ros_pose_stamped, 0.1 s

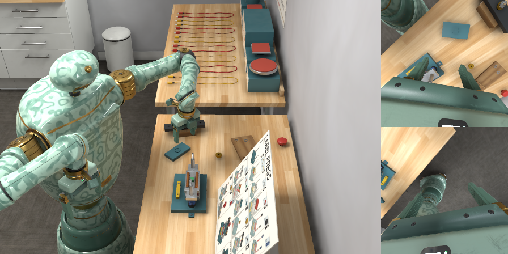R 359 -278 1143, 0 0 -100, 0 -100 0, 110. L 317 311 975, -12 4 -99, 32 95 0, 74. Base. Camera 1171 -887 2147, -45 65 -61, 84 55 -3
right_pose: {position: {x: 0.3595, y: -0.2778, z: 1.1428}, orientation: {x: -1.000, y: 0.000, z: 0.001, w: 0.001}}
right_gripper: {position: 0.1100}
left_pose: {position: {x: 0.3173, y: 0.3111, z: 0.9747}, orientation: {x: -0.160, y: -0.985, z: -0.011, w: 0.065}}
left_gripper: {position: 0.0738}
base: {forward: 0.0000, left: 0.0000, turn_left: 0.000}

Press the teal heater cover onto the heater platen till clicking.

right_pose: {position: {x: 0.3593, y: -0.2776, z: 1.1429}, orientation: {x: -1.000, y: 0.000, z: 0.000, w: 0.000}}
left_pose: {position: {x: 0.3019, y: 0.3251, z: 0.9593}, orientation: {x: -0.021, y: -0.997, z: -0.003, w: 0.075}}
base: {forward: 0.0000, left: -0.0001, turn_left: 0.000}
